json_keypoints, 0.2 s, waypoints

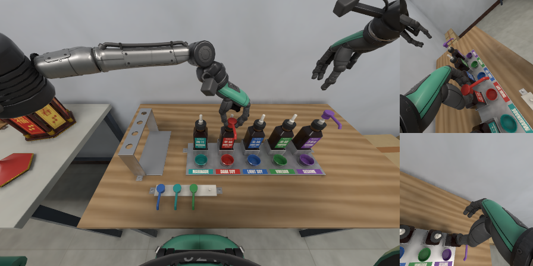R 520 -371 333, 0 0 -100, 96 -29 0, 52, tips 15 13 124, 23 80 126, 6 80 125, -10 40 66, -21 39 60. L 446 -104 224, 0 0 -100, 0 100 0, 16, tips 15 -31 124, 24 -61 125, 6 -62 125, -10 -42 56, -22 -42 51. Base. Head 0 41. Camera 127 0 519, 68 0 -73, 0 -100 0
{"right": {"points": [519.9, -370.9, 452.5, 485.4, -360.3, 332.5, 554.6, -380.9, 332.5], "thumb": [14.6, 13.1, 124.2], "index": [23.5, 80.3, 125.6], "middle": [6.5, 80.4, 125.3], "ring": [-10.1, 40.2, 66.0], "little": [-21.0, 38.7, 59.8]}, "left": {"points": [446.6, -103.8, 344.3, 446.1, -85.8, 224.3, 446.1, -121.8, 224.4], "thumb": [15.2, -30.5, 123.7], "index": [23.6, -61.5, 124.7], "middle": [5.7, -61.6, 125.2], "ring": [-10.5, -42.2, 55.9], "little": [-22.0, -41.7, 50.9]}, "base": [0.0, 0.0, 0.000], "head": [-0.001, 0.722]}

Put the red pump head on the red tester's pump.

{"right": {"points": [520.1, -371.0, 452.5, 485.5, -360.3, 332.5, 554.9, -380.9, 332.5], "thumb": [15.0, 12.8, 124.2], "index": [23.3, 80.6, 125.7], "middle": [6.3, 80.7, 125.3], "ring": [-10.2, 40.3, 66.0], "little": [-20.6, 38.6, 59.8]}, "left": {"points": [479.7, -110.9, 374.0, 479.3, -100.5, 254.0, 479.3, -121.4, 254.0], "thumb": [15.4, -45.5, 118.7], "index": [22.6, -54.6, 122.6], "middle": [5.4, -52.9, 121.8], "ring": [-10.7, -42.3, 55.7], "little": [-21.6, -41.7, 50.8]}, "base": [0.2, -0.1, 0.000]}
